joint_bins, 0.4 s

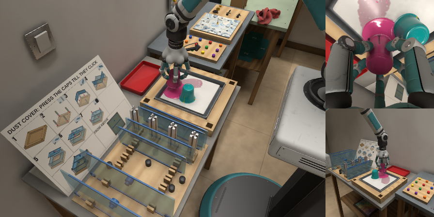R joints 11 42 102 1 36 -97, 588 -105 117, 0 0 -100, 8 100 0, 46, tips 0 -33 146, 31 -10 146, 18 25 146, -17 24 146, -30 -10 146. Torso joints 781. Base. Camera 239 626 777, 33 -59 -73, -87 -49 0

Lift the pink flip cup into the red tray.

120 157 77 128 150 136 51 128 128 128 128 128 128 128 128 128 128 128 128 128 128 128 128 128 128 128
